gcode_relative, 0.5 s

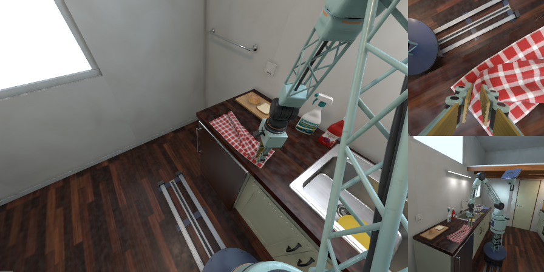R 603 91 198, 0 0 -100, 95 31 0, 20. Base. Head 19 48. Camera 54 235 907, 63 21 -75, 32 -95 0

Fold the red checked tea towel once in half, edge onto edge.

G91 G1 X-32.5 Y-11.3 Z2.4 A0.0 B0.0 C0.0 S22.5
